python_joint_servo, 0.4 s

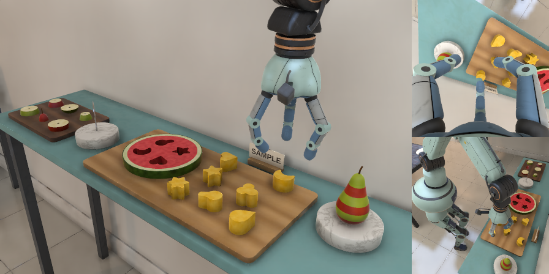R joints 45 30 88 6 57 -109, 376 -383 198, 0 0 -100, 49 87 0, 64, tips 0 -47 147, 31 18 147, -31 18 147. Torso joints 279. Base. Camera -213 -426 489, 86 27 -44, 29 -96 0
arm.servo_j([0.789, 0.518, 1.544, 0.113, 0.994, -1.910])
arm.gripper.move(0.064)
arm.move_thumb(0.000, -0.047, 0.147)
arm.move_index(0.031, 0.018, 0.147)
arm.move_middle(-0.031, 0.018, 0.147)
torso.move(0.279)
base.move(0.000, 0.000, 0.000)

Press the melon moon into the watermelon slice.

arm.servo_j([0.676, 0.728, 1.304, 0.096, 1.009, -1.552])
arm.gripper.move(0.042)
arm.move_thumb(0.000, -0.030, 0.147)
arm.move_index(0.024, 0.014, 0.147)
arm.move_middle(-0.024, 0.014, 0.147)
